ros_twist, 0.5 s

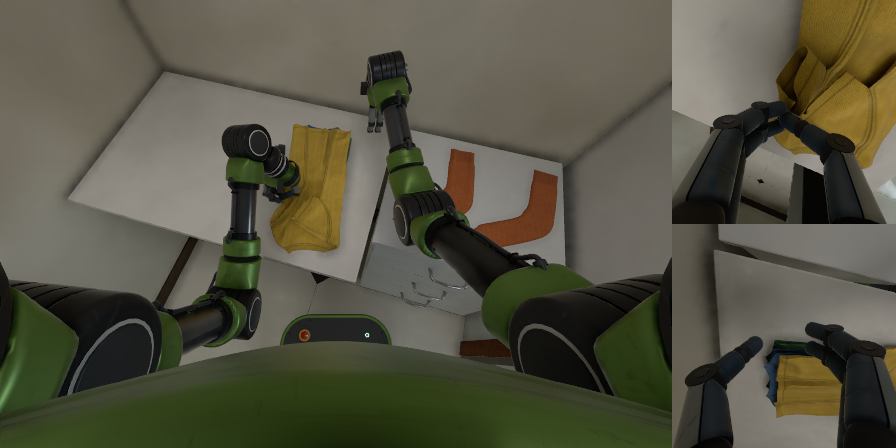R 737 -114 897, 0 0 -100, -100 -1 0, 46, tips 0 -32 145, 12 31 146, -12 31 146. L 485 151 875, 4 19 -98, -2 -98 -19, 0, tips 0 4 142, 12 -6 145, -12 -6 145. Base. Camera 94 0 1572, 40 0 -92, 0 -100 0

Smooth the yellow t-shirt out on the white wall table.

right_twist: {linear: {x: 0.000, y: 0.000, z: 0.000}, angular: {x: 0.00, y: 0.00, z: 0.00}}
right_gripper: {position: 0.046}
right_thumb: {thumb_x: 0.000, thumb_y: 0.000, thumb_z: 0.000}
right_index: {index_x: 0.000, index_y: 0.000, index_z: 0.000}
right_middle: {middle_x: 0.000, middle_y: 0.000, middle_z: 0.000}
left_twist: {linear: {x: -0.044, y: -0.090, z: -0.004}, angular: {x: 0.18, y: -0.01, z: -0.21}}
left_gripper: {position: 0.000}
left_thumb: {thumb_x: 0.000, thumb_y: -0.003, thumb_z: -0.001}
left_index: {index_x: 0.000, index_y: 0.000, index_z: 0.000}
left_middle: {middle_x: 0.000, middle_y: 0.000, middle_z: 0.000}
cmd_vel: {linear: {x: 0.000, y: 0.000}, angular: {z: 0.000}}
